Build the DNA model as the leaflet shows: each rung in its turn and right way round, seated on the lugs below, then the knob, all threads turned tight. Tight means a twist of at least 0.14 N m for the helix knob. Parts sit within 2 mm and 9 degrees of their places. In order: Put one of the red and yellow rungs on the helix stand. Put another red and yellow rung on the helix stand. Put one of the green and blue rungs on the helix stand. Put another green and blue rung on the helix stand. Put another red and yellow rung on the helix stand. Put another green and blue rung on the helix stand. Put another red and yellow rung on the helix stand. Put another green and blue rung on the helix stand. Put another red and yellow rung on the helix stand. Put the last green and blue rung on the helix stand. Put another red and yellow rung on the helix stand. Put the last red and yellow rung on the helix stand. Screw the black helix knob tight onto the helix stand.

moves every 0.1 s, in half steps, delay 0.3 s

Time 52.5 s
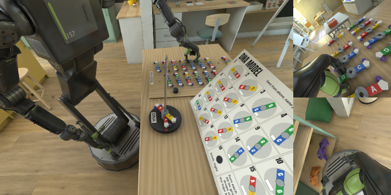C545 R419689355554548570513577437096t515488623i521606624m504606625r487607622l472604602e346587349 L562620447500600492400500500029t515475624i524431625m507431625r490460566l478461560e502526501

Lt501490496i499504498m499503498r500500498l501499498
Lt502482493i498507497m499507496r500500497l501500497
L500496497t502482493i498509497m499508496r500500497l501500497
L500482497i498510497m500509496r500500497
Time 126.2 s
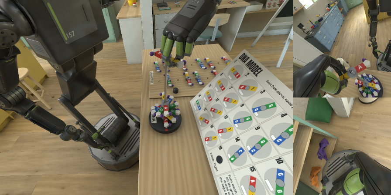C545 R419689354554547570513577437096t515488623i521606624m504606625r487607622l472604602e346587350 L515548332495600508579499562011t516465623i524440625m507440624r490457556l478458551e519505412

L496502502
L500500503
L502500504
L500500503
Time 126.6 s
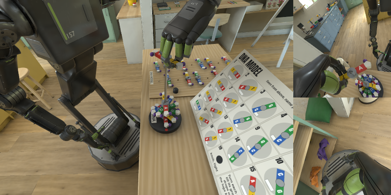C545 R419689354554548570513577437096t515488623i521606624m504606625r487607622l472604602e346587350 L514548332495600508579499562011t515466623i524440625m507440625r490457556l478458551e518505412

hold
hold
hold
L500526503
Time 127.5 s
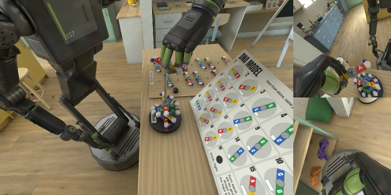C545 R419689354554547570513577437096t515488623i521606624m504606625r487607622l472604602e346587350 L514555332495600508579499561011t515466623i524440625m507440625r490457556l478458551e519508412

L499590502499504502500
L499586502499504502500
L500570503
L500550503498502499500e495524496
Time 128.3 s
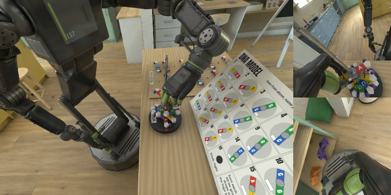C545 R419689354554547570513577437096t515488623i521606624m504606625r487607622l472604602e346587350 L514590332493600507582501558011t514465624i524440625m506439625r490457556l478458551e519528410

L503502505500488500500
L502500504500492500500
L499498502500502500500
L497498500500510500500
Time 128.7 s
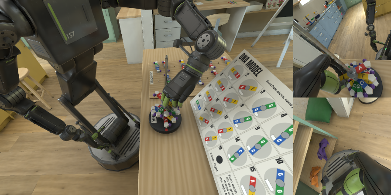C545 R419689354554547570513577437096t515488623i521606624m504606625r487607622l472604602e346587350 L514592332493600507578501562011t514465624i524440625m506439625r490457556l478458551e520528411

L497498500500510500500
hold
hold
hold
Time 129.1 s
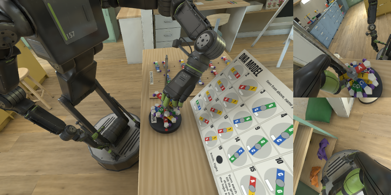C545 R419689354554547570513577437096t515488623i521606624m504606625r487607622l472604602e346587350 L514593332493600507579501562011t514465624i524440625m506439625r490457556l478458551e519529411

Lt501491497i499505498m500505498
Lt500501500i500501500m500501500
Lt500502500i500498500m500498500
Lt500503500i500497500m500496500
Lm500497500
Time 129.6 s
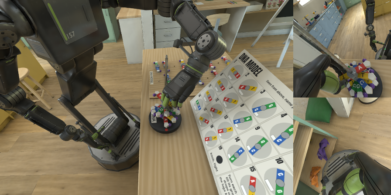C545 R419689354554547570513577437096t515488623i521606624m504606625r487607622l472604602e346587350 L514593332493600507579501561011t514466624i524440625m506439625r490457556l478458551e519529411

Lt500501500m500499500
L500488500t500506500i500494500m500495500r500500503l500501502
L503468497r500501504l501502506
L507456492498494499500r500502507l500501504
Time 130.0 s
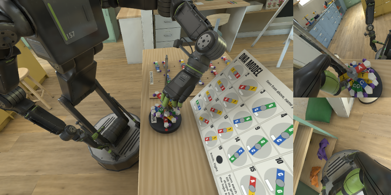C545 R419689354554547570513577437096t515488623i521606624m504606625r487607622l472604602e346587350 L514593332493600507580501561017t515469624i524437625m506436625r490457556l478458551e519529411

L513456485498484499500r500501504
L520460480500476500500r500499503l500500502
L525462477499468502500t501501501r500500502e501474498
L528470490499464502500r500500502
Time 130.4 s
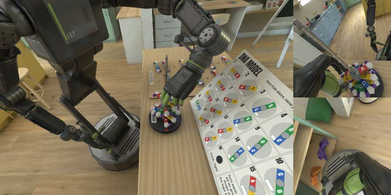C545 R419689354554547570513577437096t515488623i521606624m504606625r487607622l472604602e346587350 L515586331493600507578501563028t514475624i524431625m506431625r490459562l478460556e520525411

L527484508500464500500l501500501
L526496525500464500500r500500501l501500501
L525502535498462499500r500501501
L524506545498462499500l500500501
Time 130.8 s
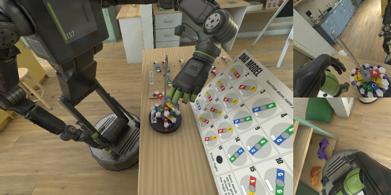C545 R419689354554547570513577438096t515488623i521606624m504606625r487607622l472604602e346587350 L520580327492600505563502578029t515476625i524431625m506431625r490459564l478460558e520521412

L523512552500464500500r500501501l500501501e514480568
L524512555500464500500e510474567
L522512557500464500500
L522514557500464500500
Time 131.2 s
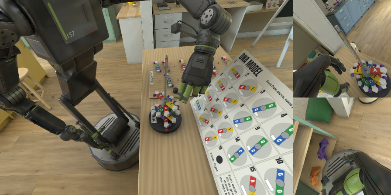C545 R419689354554547570513577437096t515488623i521606624m504606625r487607622l472604602e346587349 L526581333491600503539501592029t515476625i524431625m506431625r490460565l479460559e524518424

L524516555500464500500
L524514555500464500500
L524514555500464500500e494466543
L524514555500464500500e492464536
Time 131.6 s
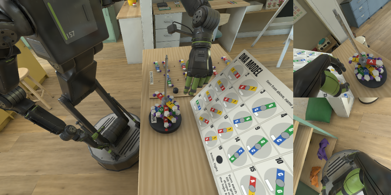C545 R419689354554547570513577437096t515488623i521606624m504606625r487607622l472604602e346587350 L531584345490600500513501599030t515476625i524431625m506431625r490460566l478461560e526513438

L524514555501464498500e493476539
L522514557501464498500e493488542
L522514554500462500500e493500547
L522514554500462500500e495518549
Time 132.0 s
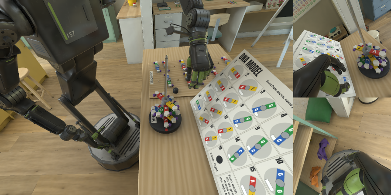C545 R419689354554548570513577437096t515488623i521606624m504606625r487607622l472604602e346587350 L537588356491600498486501599030t515476625i524431625m506431625r490460566l478461560e525507448

L523514552500462500500e494530553
L523516552500464500500e491542556
L523514552500464500500e489540552
L523514552500462500500
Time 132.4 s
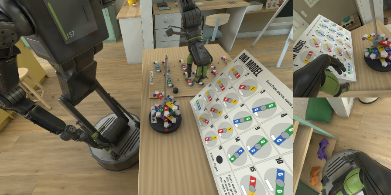C545 R419689354554548570513577437096t515488623i521606624m504606625r487607622l472604602e346587349 L542592370492600495456501590030t515476625i524431625m506431625r490460566l478461560e524509461

L522514551500462500500
L522516551502464501500
L522514551502464501500
L520514550500462500500
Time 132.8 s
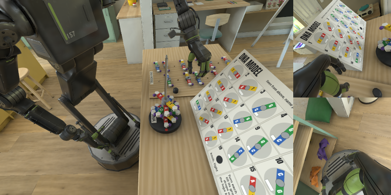C545 R419689354554548570513577437096t515488623i521606624m504606625r487607622l472604602e346587349 L547595379494600493436501577030t515476625i524431625m506431625r490460566l478461560e522515470

L520514547501462498500
L519514546501464498500
L517516541500464500500e495508512
L517518541500464500500e496506505
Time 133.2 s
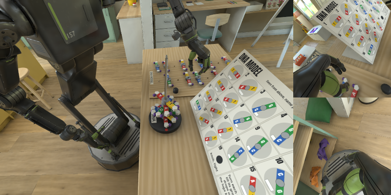C545 R419689354554548570513577437096t515488623i521606624m504606625r487607622l472604602e346587349 L553598392496600492415500553030t515476625i524431625m506431625r490460566l478461560e519520478

L518520543500464500500
L519526546502464501500
L520530547502466501500
L518528540501472498500
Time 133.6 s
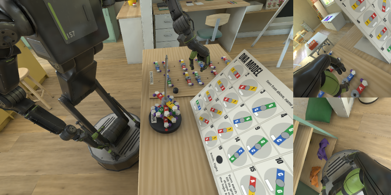C545 R419689354554548570513577437096t515488623i521606624m504606625r487607622l472604602e346587349 L557602400498600491405501531030t515476625i524431625m506431625r490460566l478461560e518521480

L512522529501478498500
L505512515500486500500
L502504504
hold
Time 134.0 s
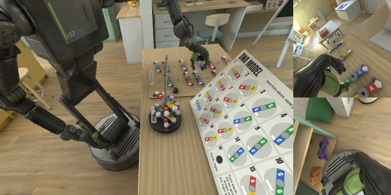C545 R419689354554548570513577437096t515488623i521606624m504606625r487607622l472604602e346587349 L561608409499600491400500507030t515476625i524431625m506431625r490460566l478461560e517525481

hold
hold
hold
hold
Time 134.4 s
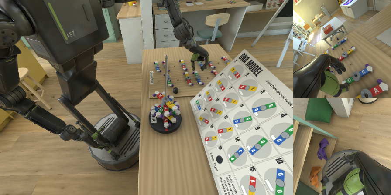C545 R419689354554548570513577437096t515488623i521606624m504606625r487607622l472604602e346587349 L562610411500600491400500501030t515476625i524431625m506431625r490460566l478461560e517526481

L498498496
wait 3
L498518499
L500534500
L501538498
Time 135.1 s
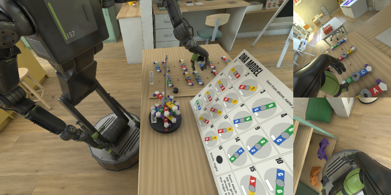C545 R419689354554548570513577437096t515488623i521606624m504606625r487607622l472604602e346587349 L562610411500600491400500501030t515476625i524431625m506431625r490460566l478461560e517526480

L501532498
L498526499e505508488
L498520499
L498510499
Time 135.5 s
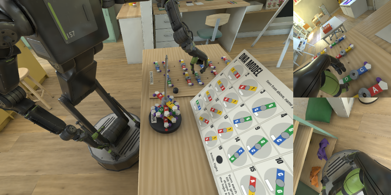C545 R419689354554548570513577437096t515488623i521606624m504606625r487607622l472604602e346587349 L562617411500600491400500501030t515476625i524431625m506431625r490460566l478461560e518529478

hold
hold
Lt500493499i500506500m500505500
Lt500488499i500512500m500511500
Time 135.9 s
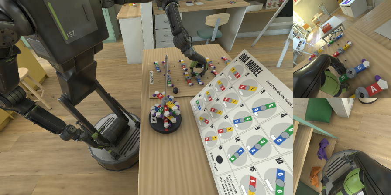C545 R419689354554548570513577437096t515488623i521606624m504606625r487607622l472604602e346587349 L562620411500600491400500501030t515476625i524431625m506431625r490460566l478461560e519530477

Lt500491500i500509500m500509500
Lt500493498i499503499m500503499r500499499l501500499
Lt501485495i499505497m499504497r500500497l501500497
Lt502480492i498508496m499507496
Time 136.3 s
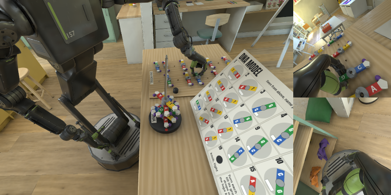C545 R419689354554548570513577437096t515488623i521606624m504606625r487607622l472604602e346587349 L562620411500600491400500501014t515468624i524439626m506438625r490460566l478461560e518530477

L498496499t502482494r500500497l501500497
L500482500t502483494i499510497m500508497r500500497l501499497
L500464497i499510497r500500497
L497442492500502500500r500500497l500500498
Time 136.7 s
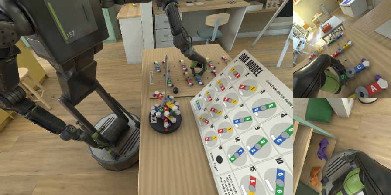C545 R419689354554548570513577437096t515488623i521606624m504606625r487607622l472604602e346587349 L562621411500600491400500501011t515465623i523439625m506438624r490460563l479461556e518530477

L493426486500506500500r500499497l500500498
L487428478500518500500e494466516
L482438469500530500500
L479446463500536500500r500499498l500499499
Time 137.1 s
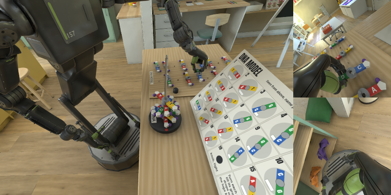C545 R419689354554548570513577437096t515488623i521606624m504606625r487607622l472604602e346587349 L562610410500600491400500503011t515465623i524439625m506438624r490460559l479461553e517526480

L477450459500538500500
L477450459500538500500
L477448459500538500500r500499499l500499499
L477448459500536500500
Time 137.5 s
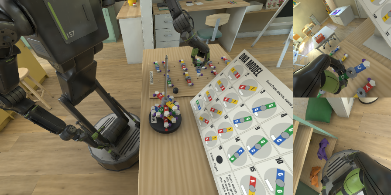C545 R419689354554548570513577437096t515488623i521606624m504606625r487607622l472604602e346587349 L557598403498600492404500528011t515465623i524439625m506438624r490459557l478460552e516520482

L476448458500536500500
L476448458500536500500e504474490
L476450458500538500500e505470486
L476450458500538500500
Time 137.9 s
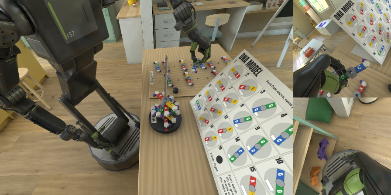C545 R419689354554548570513577437096t515488623i521606624m504606625r487607622l472604602e346587349 L552587394496600493415500553011t515465623i524439625m506438624r490458556l478459551e516516482

L477448459500536500500
L476442455500536500500
L473440449500538500500
L469432444500538500500
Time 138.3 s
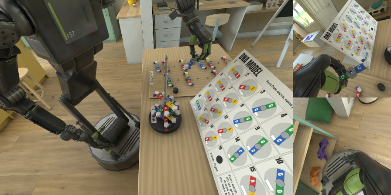C545 R419689354554548570513577437096t515488623i521606624m504606625r487607622l472604602e346587349 L548578387494600494430500572011t515465623i524439625m506438624r490458556l478459551e517512480

L468426440500536500500
L465424437500536500500
L462426437500536500500e511470451
L462428437500538500500e510470443
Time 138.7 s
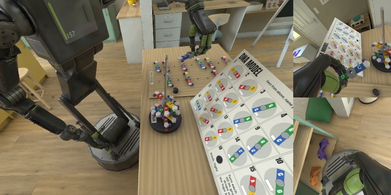C545 R419689354554548570513577437096t515488623i521606624m504606625r487607622l472604602e346587349 L542564376493600496453500588011t515465623i524439625m506438624r490458556l478459551e519507474

L463432436500538500500
L463442433500536500500
L460452430500536500500
L458466426500536500500
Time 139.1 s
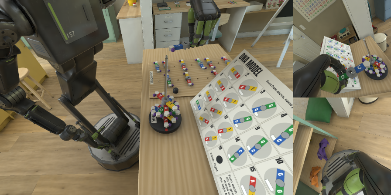C545 R419689354554548570513577437096t515488623i521606624m504606625r487607622l472604602e346587349 L534549362492600498479500598011t515465623i524439625m506438624r490458556l478459551e521500463

L457478425500536500500e504496416
L457492425500534500500e500500415
L457500428500532500500e497508418
L463504441499526502500e497514431
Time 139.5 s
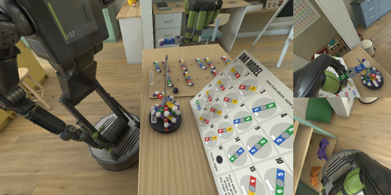C545 R419689354554548570513577437096t515488623i521606624m504606625r487607622l472604602e346587349 L525540347492600500506500600011t515465623i524439625m506438624r490458556l478459551e523498447

L473504458499518502500e495510448
L486502480
L495500496
L500498503498500499500
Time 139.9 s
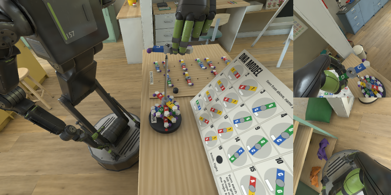C545 R419689354554547570513577437096t515488623i521606624m504606625r487607622l472604602e346587349 L517540333491600502527500596011t515465623i524439625m506438624r490458556l478459551e523500430

hold
hold
L499500507
L499502510499500502500
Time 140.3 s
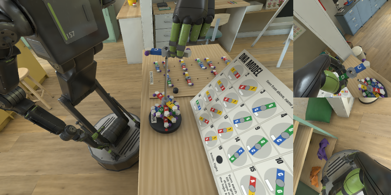C545 R419689354554548570513577437096t515488623i521606624m504606625r487607622l472604602e346587349 L516541331492600502530500596011t515465623i524439625m506438624r490458556l478459551e522500427

L501502511
L499500513500500503500
L499500513
L499502513499498502500
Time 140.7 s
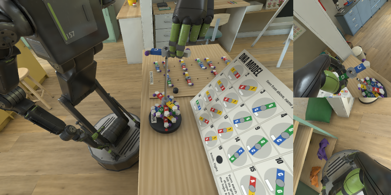C545 R419689354554547570513577437096t515488623i521606624m504606625r487607622l472604602e346587349 L516541332491600502530501596011t515465623i524439625m506438624r490458556l478459551e522501428

L501502511
L501502511499500502500
L499504510
L501506508
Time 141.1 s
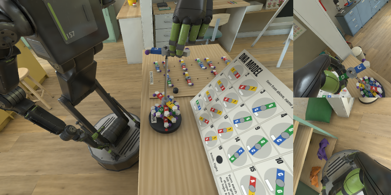C545 R419689354554548570513577437096t515488623i521606624m504606625r487607622l472604602e346587349 L516542335490599501529502596011t515465623i524439625m506438624r490458556l478459551e523502431

L500508506
L500510503
L499510502
L499508502
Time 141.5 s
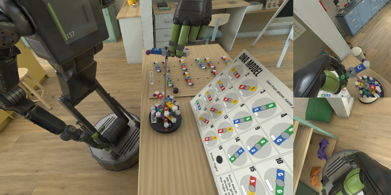C545 R419689354554548570513577437096t515488623i521606624m504606625r487607622l472604602e346587349 L517543336489599501529502596011t515465623i524439625m506438624r490458556l478459551e524502432

L500506503
L502504501
L502502501
hold
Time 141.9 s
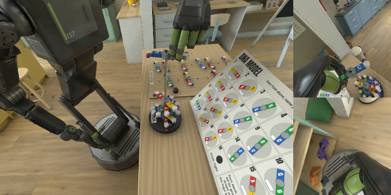C545 R419689354554548570513577437096t515488623i521606624m504606625r487607622l472604602e346587349 L517546336489599501529502596011t515465623i524439625m506438624r490458556l478459551e524504432

L499502502
hold
L496502502
L494502500
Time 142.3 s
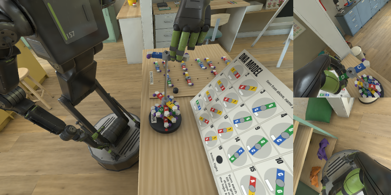C545 R419689354554547570513577437096t515488623i521606624m504606625r487607622l472604602e346587349 L517546336489599501529502596011t515465623i524439625m506438624r490458556l478459551e524504432

L496502499
L500500497
L502502501
L502502507
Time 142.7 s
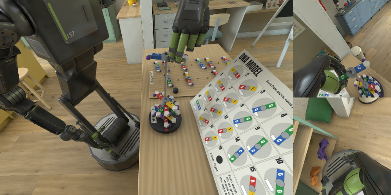C545 R419689354554548570513577437096t515488623i521606624m504606625r487607622l472604602e346587349 L516547336489599501529502596011t515465623i524439625m506438624r490458556l478459551e524505433

L502502510
L502502507
L499502502
L498502496
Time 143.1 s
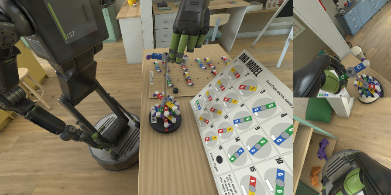C545 R419689354554547570513577437096t515488623i521606624m504606625r487607622l472604602e346587349 L517548336489599501529502596011t515465623i524439625m506439624r490458556l478459551e524505433

L498502496
L498500499
L499500502
L500502503
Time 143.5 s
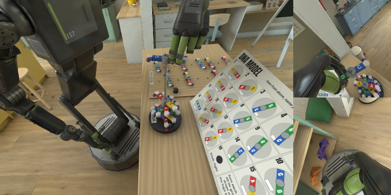C545 R419689354554548570513577437096t515488623i521606624m504606625r487607622l472604602e346587349 L517549336489599501529502596011t516465623i524439625m506439624r490458556l478459551e524506432

hold
hold
hold
hold
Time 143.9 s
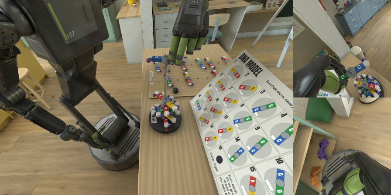C545 R419689354554548570513577437096t515488623i521606624m504606625r487607622l472604602e346587349 L517549336489599501529502596011t515465623i524439625m506439624r490458556l478459551e524506433

L500498503
hold
L500498503
hold
L500498503
hold
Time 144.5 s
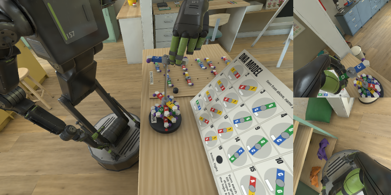C545 R419689354554547570513577437096t515488623i521606624m504606625r487607622l472604602e346587349 L517549336489599501529502596011t516465623i524439625m506439624r490458556l478459551e525506433

L500504503
L500526503500502500500e502508501
L500552503e504522498
L500570500499504502500t500483494r499499499e505534497
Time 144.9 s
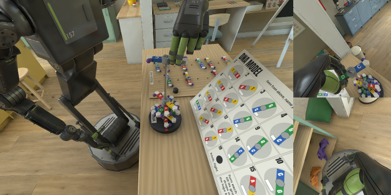C545 R419689354554547570513577437096t515488623i521606624m504606625r487607622l472604602e346587349 L517549336489599501529502596011t516465623i524439625m506439624r490458556l478459551e525506433

L502582501499506502500
L502586501
L502584501500504500500
L502580501498506499500
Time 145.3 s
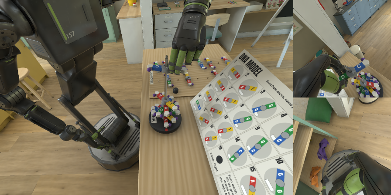C545 R419689354554547570513577437096t515488623i521606624m504606625r487607622l472604602e346587349 L517559336489599501531503595011t516465623i524439625m506439624r490458556l478459551e525510433

L502576501e500538494
L502562501500502500500
L502544501500502500500
L500526503498500499500
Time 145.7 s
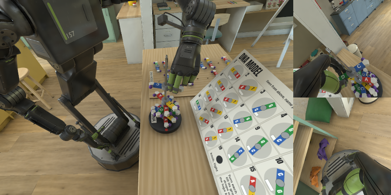C545 R419689354554547570513577437096t515488623i521606624m504606625r487607622l472604602e346587349 L517577336489599501534503594011t516464623i524438625m506439624r490457556l478458551e526521432

L502512504498496499500
L502506504500490500500
L502504504500488500500
L503500505500488500500
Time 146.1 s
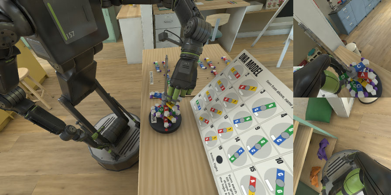C545 R419689354554547570513577437096t515488623i521606624m504606625r487607622l472604602e346587349 L516588336489599501535503594011t516464623i524438625m506439624r490457556l478458551e526526431

hold
L502498501500502500500
L501498498500510500500t498483494
L500500500500510500500
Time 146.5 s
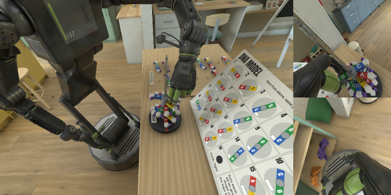C545 R419689354554547570513577437096t515488623i521606624m504606625r487607622l472604602e346587349 L517589337489599500528503596011t516464623i524438625m506439624r490457556l478458551e526526432

hold
L502498501
hold
Lt499488496i499507498m499506498
